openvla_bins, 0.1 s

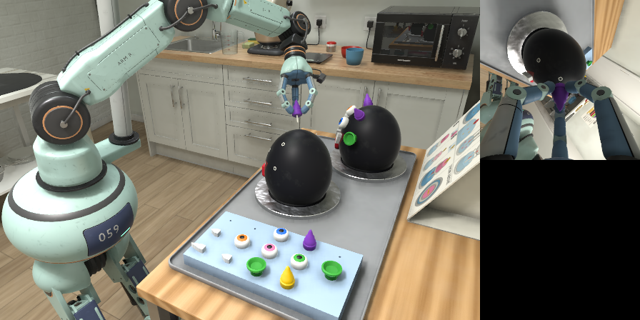R 155 -134 982, 0 97 -26, -7 -25 -96, 21, tips 0 -17 145, 15 9 146, -18 10 146. Base. Camera 561, -4 -88 -47

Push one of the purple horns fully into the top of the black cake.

128 128 128 128 128 128 11 128 128 128 128 128 128 128 128 128 128 128 128
